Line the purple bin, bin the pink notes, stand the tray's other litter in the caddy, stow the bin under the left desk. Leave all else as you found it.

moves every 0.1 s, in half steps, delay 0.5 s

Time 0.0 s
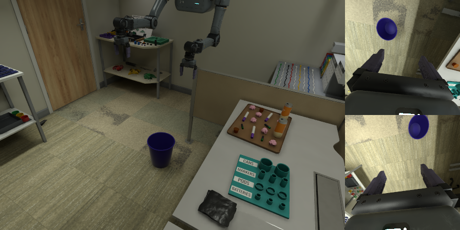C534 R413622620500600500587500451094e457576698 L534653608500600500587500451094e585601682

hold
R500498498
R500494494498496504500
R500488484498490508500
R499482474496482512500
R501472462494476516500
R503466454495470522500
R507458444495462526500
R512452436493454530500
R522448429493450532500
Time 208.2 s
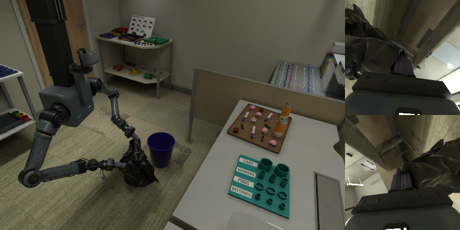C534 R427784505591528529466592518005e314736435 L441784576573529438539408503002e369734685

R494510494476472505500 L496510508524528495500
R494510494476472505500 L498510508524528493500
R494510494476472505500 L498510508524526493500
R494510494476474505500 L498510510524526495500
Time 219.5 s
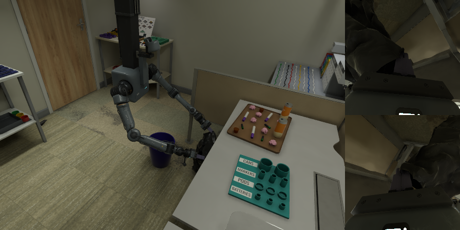C534 R575799542594535504472567569005e440746549 L608799621563535430569433529002e510745714

R446540521496496500500 L447540523502506498500
R449540523496494500500 L446540521502504500500
R447540523 L446542521504504498500
R447542523498496502500 L444542521504506498500
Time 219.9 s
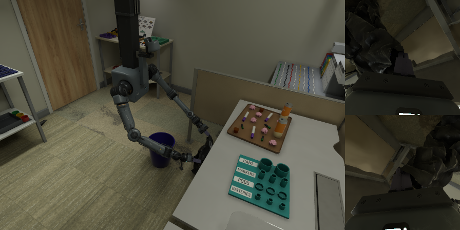C534 R566811545593535506470568566005e434750550 L599811625561536429569432526002e505749717

R447542523496494502500 L444540519
R448540521496494500500 L448540521502504500500
R458532517 L458532517502504498500
R472522511498498500500 L472522511502504498500
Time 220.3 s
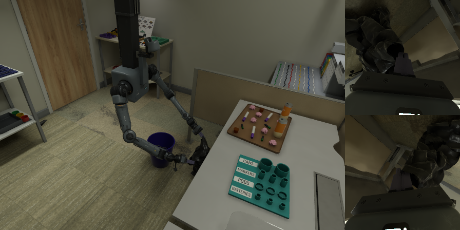C534 R554820550593536509467570564005e425753551 L587820630559536428569431522002e499752723

R486512506 L486512504502502500500
R496506502 L496506502
R500502500
hold
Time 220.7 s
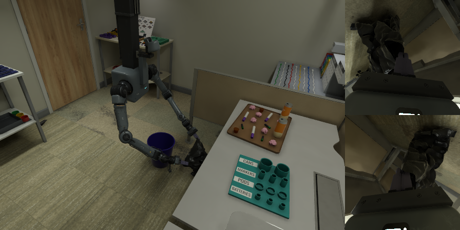C534 R543829555592537512464571561005e418755552 L575829635557537427569430518002e493754727

hold
hold
hold
hold
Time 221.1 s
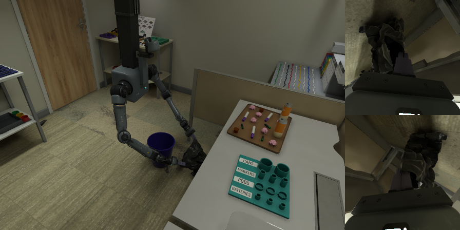C534 R540831557592537512464571560005e417756553 L572831636556538426569429516002e492755727

R500500500 L502498500
R498500502
hold
hold
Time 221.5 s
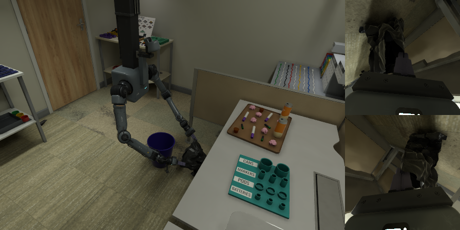C534 R539831557592537512463571560005e417756553 L572831636556538426569429516002e492755727

hold
hold
hold
hold
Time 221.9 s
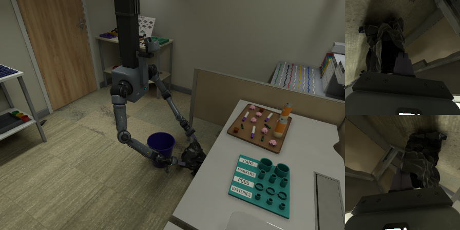C534 R539831557592537512463571560005e417756553 L572831636556538427569429516002e492755727

hold
hold
hold
hold
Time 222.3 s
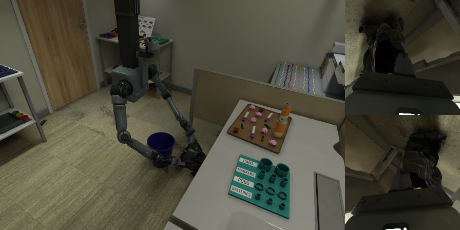C534 R539831557592537512463571560005e417756553 L572831636556538426569429516002e492755727

hold
hold
hold
hold
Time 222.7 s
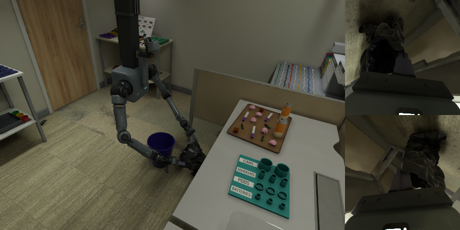C534 R539831557592537512463571560005e417756553 L572831636556538426569429516002e492755727

hold
hold
hold
hold
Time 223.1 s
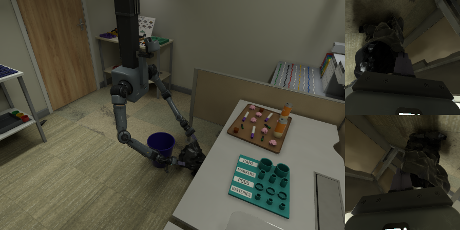C534 R539831557592537512463571560005e417756553 L572831636556538426569429516002e492755727

hold
hold
hold
hold
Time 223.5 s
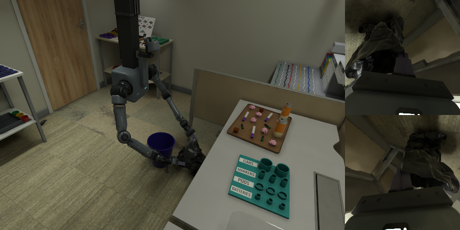C534 R539831557592537512463571560005e417756553 L572831636556538426569429516002e492755727

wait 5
R478500507 L478502509500502500500
R456502515500498500500 L456502515
R442504521 L442504521500502500500
R440504521500496500500 L438506521500504500500e481496536
R446500519 L444502519
R454494515498496500500 L452496517502504498500
R458488515496496500500 L458490513502506498500
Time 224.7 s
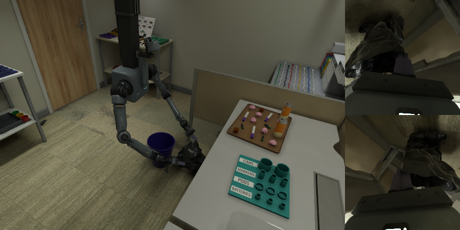C534 R538831557592537512463571560005e415756552 L571831636556538426569429516002e491755729

R460484515496494500500 L460484515502506498500
R464478513496494502500 L462478515504506498500
R470474511496494502500e473476471 L468474513506506498500
R476468509494492500500 L476468511506508496500
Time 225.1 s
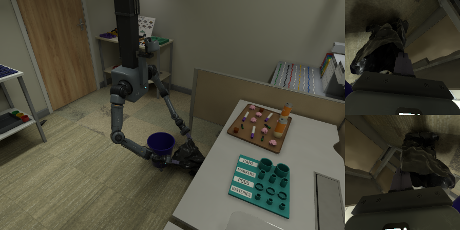C534 R524832562592538514462571559005e402755550 L557832641555538425569429514002e485753739

R482466504494492500500 L482466508504508496500
R486472504494494500500 L486474506504506498500
R490482504496496500500 L490482504504504498500
R492490504 L494488502
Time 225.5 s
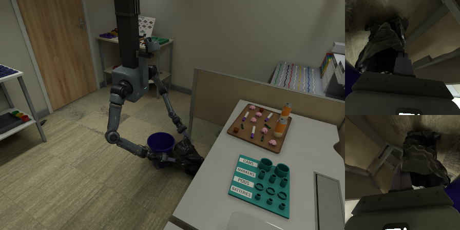C534 R516828565590539517458572555005e394751545 L549828645552539424568427509002e483750747

R496496502
R500498500 L500498500
hold
L500500500500502500500
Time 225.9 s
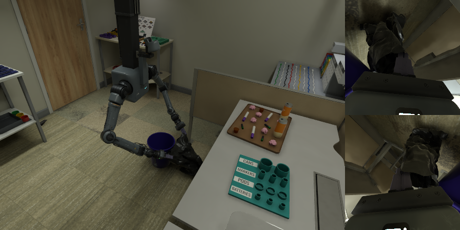C534 R512821566589540519456575549005e390747540 L545821646549541423567426504002e483746753

L500500500
hold
hold
hold
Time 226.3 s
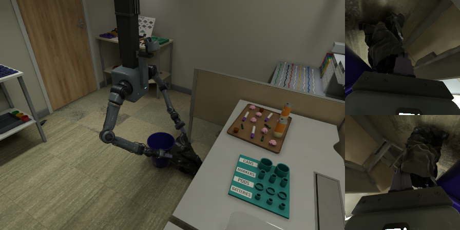C534 R511820567589540520455575549005e390746540 L544820647549541423566425503002e483745754

hold
hold
hold
R498500502498498502500 L498500500
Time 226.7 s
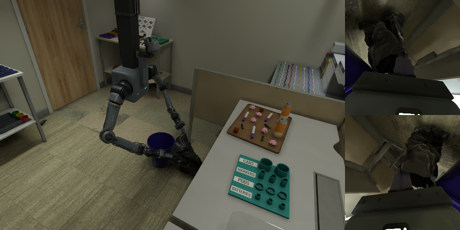C534 R511820567589540520455575549005e390746540 L544820647548541423567425502002e483745754

R488500506498496502500 L488500504500502500500
R478500511500492500500 L476500509500506498500
R472506515500490498500 L470506509500510498500
R472512517498490498500 L468512509502510498500
R476516515496488500500 L474516507502512498500
R482518514496486500500 L478518503502514498500
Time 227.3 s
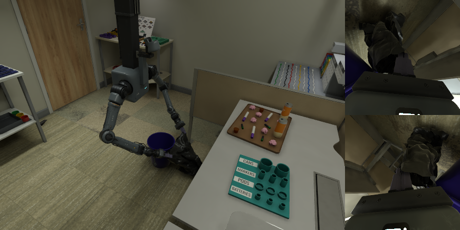C534 R510820567589541520454575548005e389746539 L543820647548541422566425502002e483745754

R486522512496486498500 L482522500502514496500
R486524512496488498500 L480524500502512496500
R484524512496488498500 L478524501502512496500
R482524512496486498500 L478524503502514496500
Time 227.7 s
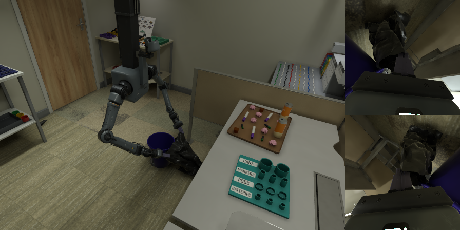C534 R505822570587541526452576544005e388744539 L537822649544541420565424497002e482744756

R484526510496486498500 L482526502502514496500
R486526510496488498500 L484526502502512496500
R488524510496488498500 L484524500502512494500
R488524510496488498500 L484524500504512494500
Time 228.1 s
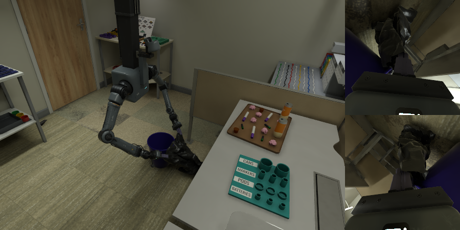C534 R502827573585541533448577537005e389745538 L533827649537540416563423490002e483744755

R488520510496490500500 L486520502502510496500
R492514506496492500500 L492514502502508498500
R496508504 L496508502
L498504500500502500500
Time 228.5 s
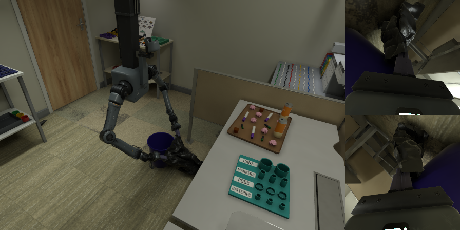C534 R498833576582541541446580528005e392746539 L529833649529540413558420483002e484746753

R500502500
hold
hold
hold
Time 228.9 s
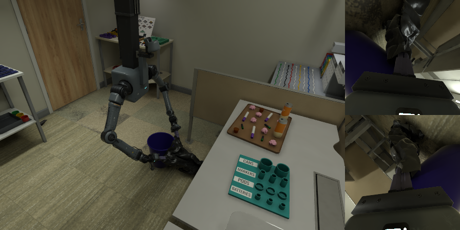C534 R496836578579541545445580523005e393747540 L527836650525541412555419478002e485746751

hold
R498496500498498498500 L498496500500502498500
R492480502494494496500 L492480504502506494500
R484462506492488494500 L484462506504512488500
R478454509490484490500 L476454509504516486500
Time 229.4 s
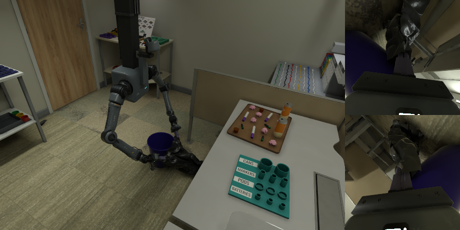C534 R496837578579541545445580523005e393747540 L526837650525541412555419478002e485746751

R474456511488484488500 L474456511502518484500
R466462515486480486500 L466464515502520482500
R458472517486478486500 L458472517502522480500
R452484519486476484500 L452482519499524478500
R450492519486476484500 L450492521500524480500
